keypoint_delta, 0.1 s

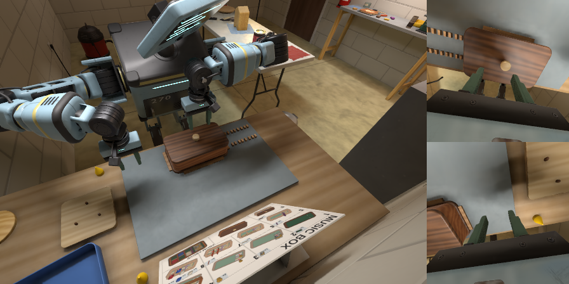R -267 561 375, -1 100 1, -90 0 -44, 45. L -35 511 528, 1 100 0, -90 1 -44, 60. Base. Camera 681, 3 76 65, 100 -3 0

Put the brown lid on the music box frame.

R500500500 L514472513500500500500500500
